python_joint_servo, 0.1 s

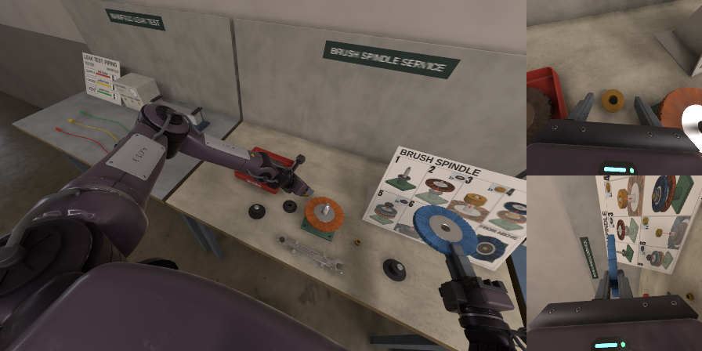R joints 49 82 -115 118 64 -3 -30, 476 -299 226, 97 26 0, 0 0 -100, 12. L joints 81 34 -124 81 -8 -14 -75, 638 104 61, 59 -36 -72, -49 -87 3, 74. Torso joints 859. Base. Camera 126 33 706, 57 29 -77, 45 -89 0
right.servo_j([0.849, 1.434, -2.010, 2.052, 1.120, -0.049, -0.529])
right.gripper.move(0.012)
left.servo_j([1.420, 0.586, -2.168, 1.421, -0.133, -0.245, -1.315])
left.gripper.move(0.074)
torso.move(0.859)
base.move(0.000, 0.000, 0.000)

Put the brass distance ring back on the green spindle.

right.servo_j([0.845, 1.428, -2.011, 2.047, 1.131, -0.045, -0.530])
right.gripper.move(0.000)
left.servo_j([1.404, 0.563, -2.174, 1.388, -0.139, -0.238, -1.334])
torso.move(0.860)
